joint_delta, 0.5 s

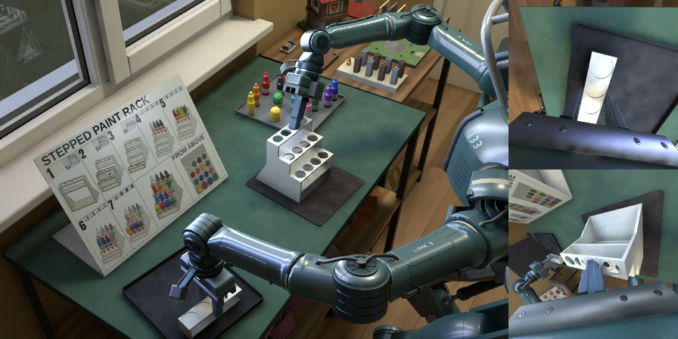R joints 101 32 -97 80 127 -64 60, 533 -42 915, -1 60 -80, -31 -76 -57, 0. L joints 102 59 -114 72 -79 80 -101, 518 447 799, 0 0 -100, 93 -37 0, 35. Torso joints 252. Base. Camera 147 1030 1766, 32 -68 -66, -91 -42 0

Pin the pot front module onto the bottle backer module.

R499499497500498499501501 L545508516578492547574465 B500500500
